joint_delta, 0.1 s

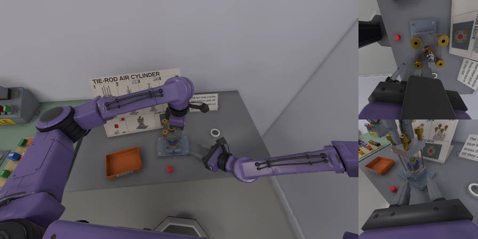R joints 103 45 37 129 -47 34 114, 431 -35 97, 51 74 -45, 83 -56 1, 44. L joints 80 27 101 101 -56 -122 -160, 467 44 179, 0 0 -100, 100 -7 0, 21. Torso joints 821. Base. Head 6 51. Camera 126 8 681, 62 6 -78, 10 -99 0

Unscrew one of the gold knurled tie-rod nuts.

R502501499502501501499500 L528505470504504532672479 B500500500
